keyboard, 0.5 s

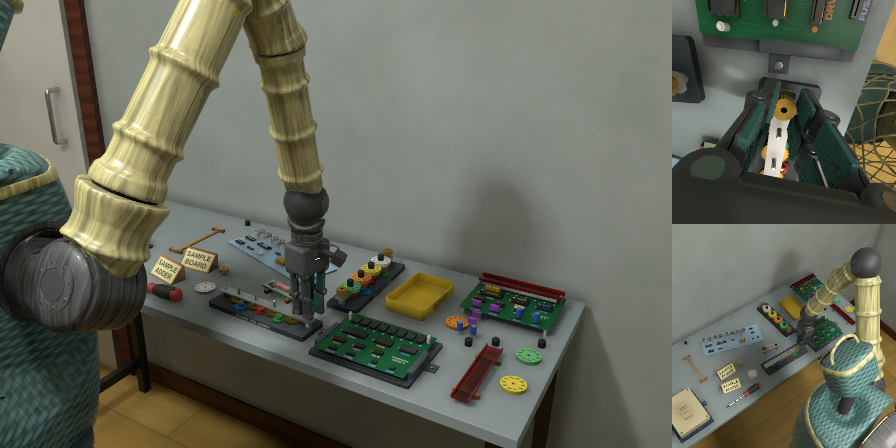R -60 652 1151, -1 100 1, -67 1 -74, 20. Base. Camera 715, 0 38 93, 100 0 0

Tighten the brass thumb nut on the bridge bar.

> r2 q20 z15
